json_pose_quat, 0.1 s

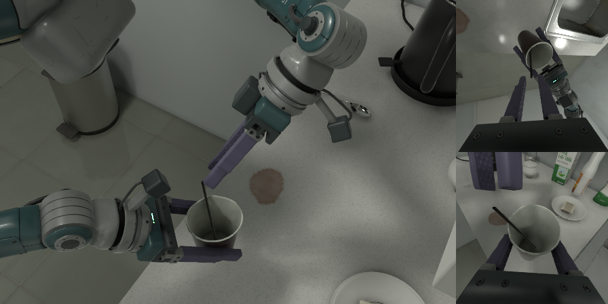R 385 -37 104, 57 61 -55, 73 -68 0, 59. L 354 -12 206, -36 -47 -81, 36 -87 34, 24. Camera 553 -313 723, -31 52 -80, 85 52 1
{"right": {"position": [0.385, -0.037, 0.104], "rotation": [0.189, -0.807, -0.350, -0.437], "gripper": 0.059}, "left": {"position": [0.354, -0.012, 0.206], "rotation": [0.217, 0.940, 0.142, -0.223], "gripper": 0.024}}

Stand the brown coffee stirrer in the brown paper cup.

{"right": {"position": [0.385, -0.037, 0.085], "rotation": [0.189, -0.807, -0.350, -0.436]}, "left": {"position": [0.332, 0.004, 0.226], "rotation": [0.219, 0.946, 0.124, -0.204]}}
